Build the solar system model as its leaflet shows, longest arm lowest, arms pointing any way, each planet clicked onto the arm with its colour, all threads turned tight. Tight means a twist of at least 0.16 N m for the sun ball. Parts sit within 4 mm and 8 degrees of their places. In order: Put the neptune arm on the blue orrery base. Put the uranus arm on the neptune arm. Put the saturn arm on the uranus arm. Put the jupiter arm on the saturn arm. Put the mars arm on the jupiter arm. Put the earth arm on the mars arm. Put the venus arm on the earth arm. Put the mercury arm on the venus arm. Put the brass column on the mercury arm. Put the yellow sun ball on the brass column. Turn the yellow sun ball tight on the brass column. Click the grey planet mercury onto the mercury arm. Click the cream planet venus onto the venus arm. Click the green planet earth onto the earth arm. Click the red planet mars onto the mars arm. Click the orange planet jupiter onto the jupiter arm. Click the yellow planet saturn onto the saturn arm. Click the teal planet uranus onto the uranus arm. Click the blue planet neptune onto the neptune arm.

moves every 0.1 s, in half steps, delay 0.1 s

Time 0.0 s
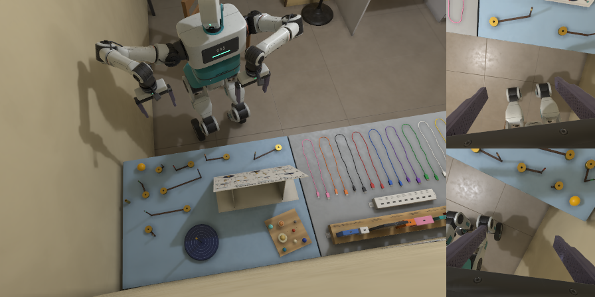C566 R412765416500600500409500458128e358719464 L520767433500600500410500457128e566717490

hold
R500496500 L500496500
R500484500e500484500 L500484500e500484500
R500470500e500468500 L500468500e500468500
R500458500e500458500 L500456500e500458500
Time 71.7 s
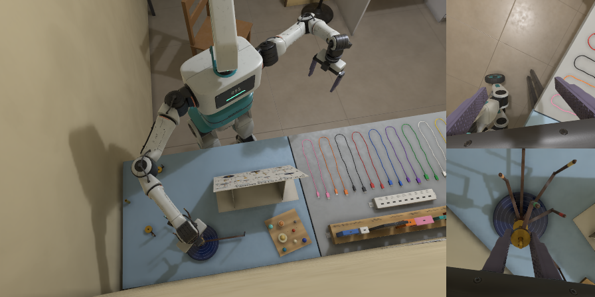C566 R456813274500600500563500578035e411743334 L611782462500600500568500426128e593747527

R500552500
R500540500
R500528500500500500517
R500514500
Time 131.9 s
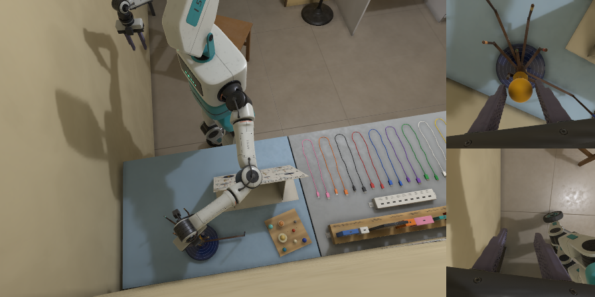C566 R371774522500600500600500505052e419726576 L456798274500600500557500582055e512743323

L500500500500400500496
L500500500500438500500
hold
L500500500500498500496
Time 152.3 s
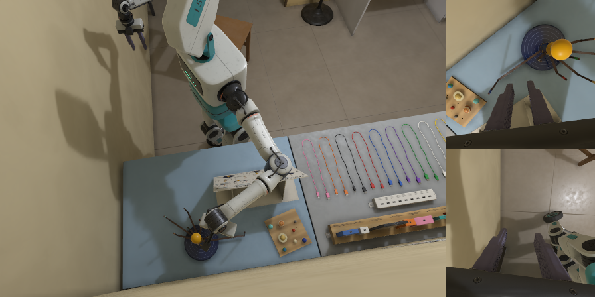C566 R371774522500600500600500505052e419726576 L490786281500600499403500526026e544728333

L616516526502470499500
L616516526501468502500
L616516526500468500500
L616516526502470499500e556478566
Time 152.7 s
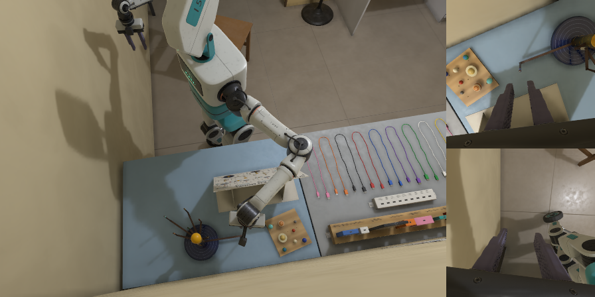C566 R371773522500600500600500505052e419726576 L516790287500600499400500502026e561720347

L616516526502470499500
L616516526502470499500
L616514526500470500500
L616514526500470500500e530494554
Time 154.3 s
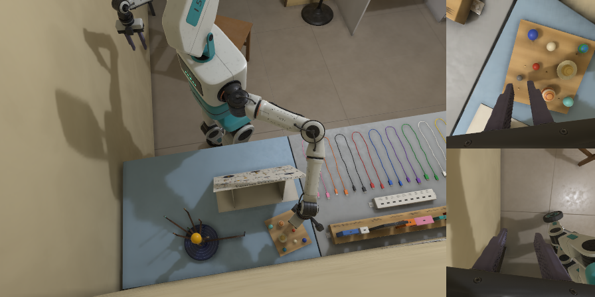C566 R371773522500600500600500505052e419726576 L570832299500600500430500428026e574727364

L500500500
L500516500
L502542499
L503552498
L502544499
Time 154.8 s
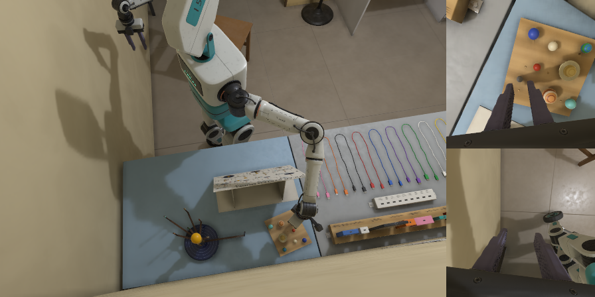C566 R371774522500600500600500505052e419726576 L571838299500600500430500428026e572730361

L500528500
L500510500500500500500
L500502500
L500500500
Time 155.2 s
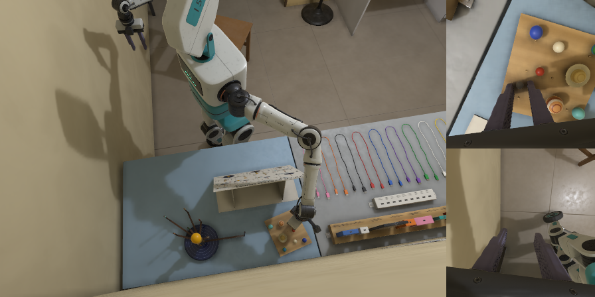C566 R371773522500600500600500505052e419726576 L571843299500600500430500428026e571732360

L500500500500500500474
hold
hold
hold
hold
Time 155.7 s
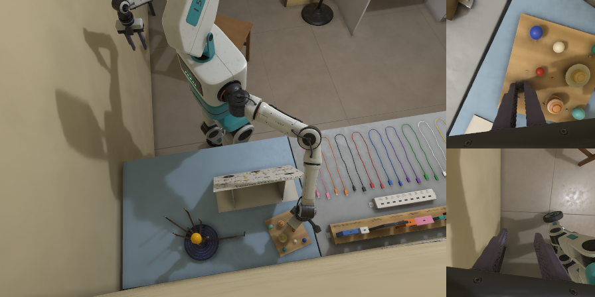C566 R371773522500600500600500505052e419726576 L571843299500600500430500428013e571732360

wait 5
L500466500500498500500e510488515
L500428500500494500500e514474526
L498402501500486500500e515458531
L492388498500476500500e511450529
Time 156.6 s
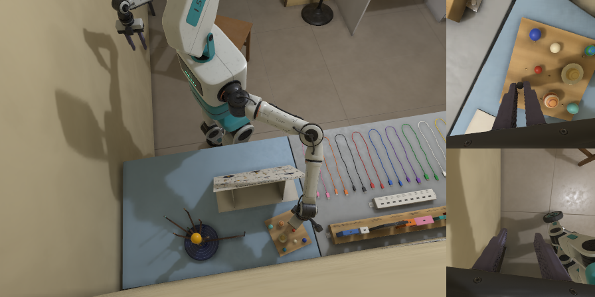C566 R371773522500600500600500505052e419726576 L571833299500600500433500426013e574726365

L467392493501470502500e505456518
L438406485501468502500e496464500
L409436477503470501500e485476476
L388462474503472501500e478492457
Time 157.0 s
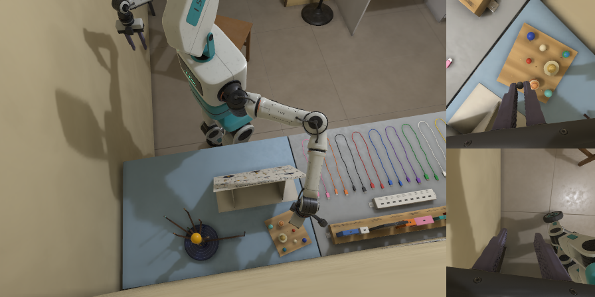C566 R371774522500600500600500505052e419726576 L561811296500600499451499413013e573718365

L382474471500472500500
L382474471500474500500
L380474472500474500500
L382476471500474500500e462522444
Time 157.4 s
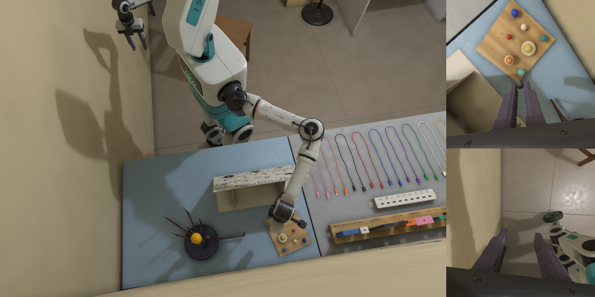C566 R371774522500600500600500505052e419726576 L535804290501600500470500405013e566718353

L382476471499474503500
L384474470499472503500
L385476472500472500500
L383476473500474500500
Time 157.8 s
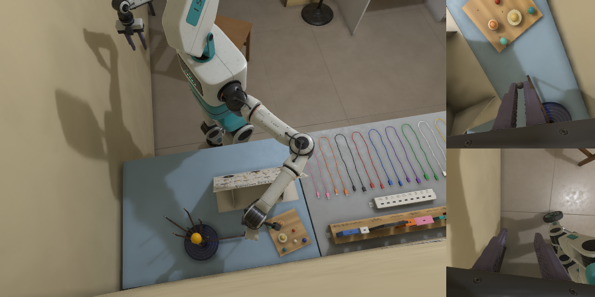C566 R371773522500600500600500505052e419726576 L509799284500600500491500400013e554724340

L383476473498474501500
L384474470498474501500
L384474470500474500500
L382476471499474498500
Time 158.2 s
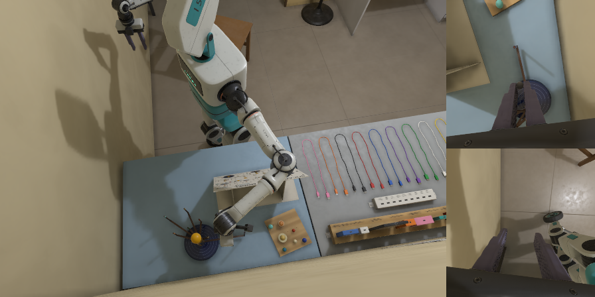C566 R371773522500600500600500505052e419726576 L483793278500600501511501401013e534732328

L382476471497474499500
L385478472497474499500
L393496473497472499500e387498487
L407520477497470499500
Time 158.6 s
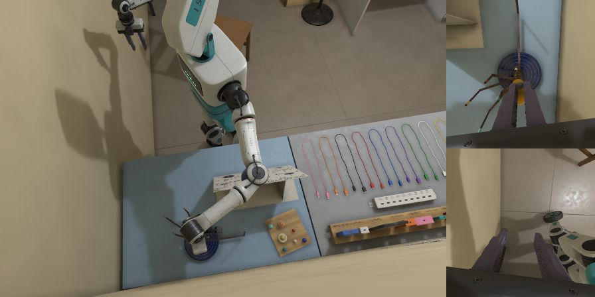C566 R371773522500600500600500505052e419726576 L457788272500600501531501405013e507735322

L445542485498476501500
L484556494498484501500
L502540496497492502500
hold
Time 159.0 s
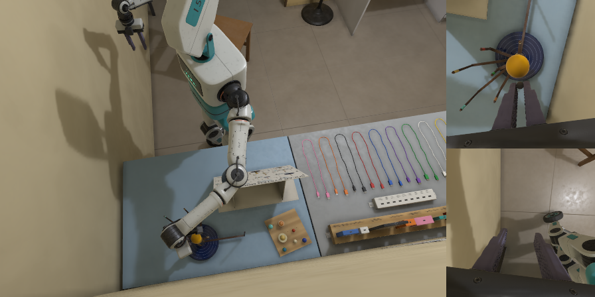C566 R371773522500600500600500505052e419726576 L447797269500600500547500411013e500737322

hold
hold
L499516503
L498530508
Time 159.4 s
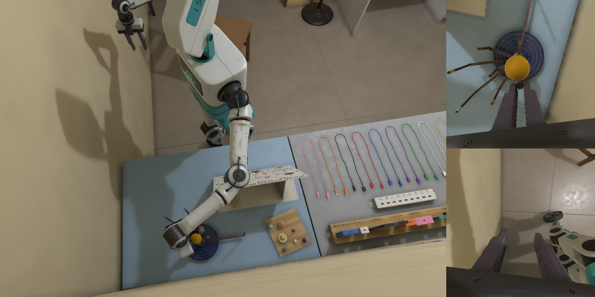C566 R371774522500600500600500505052e419726576 L447798269500600500547500412013e501738322

L500532507
L502526503
L503522501
L500518500502500499500
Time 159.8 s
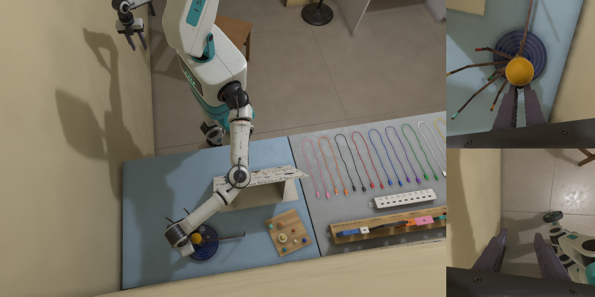C566 R371773522500600500600500505052e419726576 L447805271500600500547500412013e502740322

L499514498502500496500
L497510499502500492500
L497506499501500494500
L497504499501500497500
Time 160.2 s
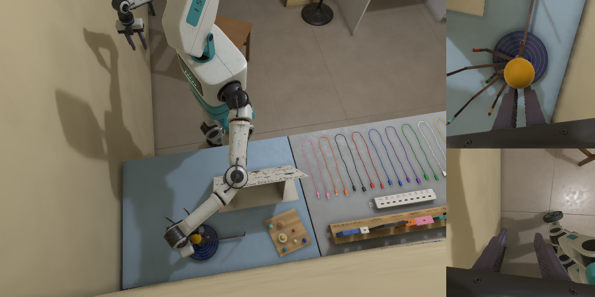C566 R371774522500600500600500505052e419726576 L447807270504600501547499412013e497741323

L499504498
hold
hold
L499512498
L499518498500500500500
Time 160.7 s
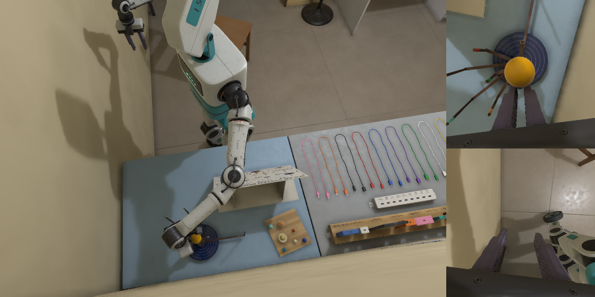C566 R371774522500600500600500505052e419726576 L447807270505600501547499412013e496741323

L500520500
hold
L498510501
L500502500501500502500
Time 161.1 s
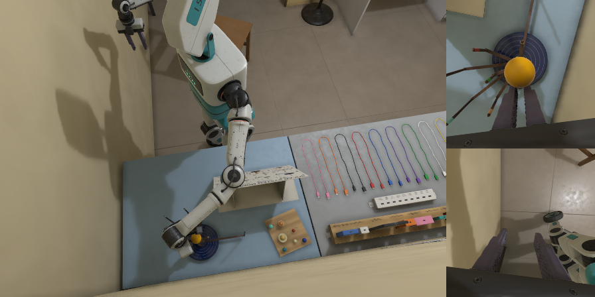C566 R371774523500600500600500505052e419726576 L447807270505600501547499412013e496741323

L500498500500500507500
L501496502496500509500
L501490502497500507500
L500488500
